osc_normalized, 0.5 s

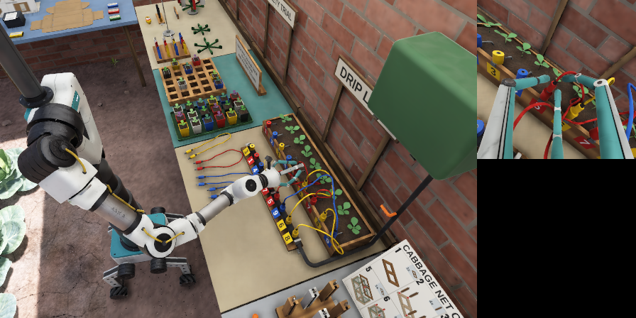R 810 -67 145, 87 40 -30, 42 -91 -1, 31, tips 0 -23 200, 18 10 199, -17 13 199. Base. Camera 437 -760 1156, 10 61 -79, 98 -18 -1

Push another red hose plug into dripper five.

[-0.005, 0.003, 0.006, 0.000, 0.000, 0.000, 0.60, 0.000, 0.012, -0.006, -0.007, -0.002, 0.000, -0.007, -0.008, -0.001, 0.002, 0.001, 0.001]
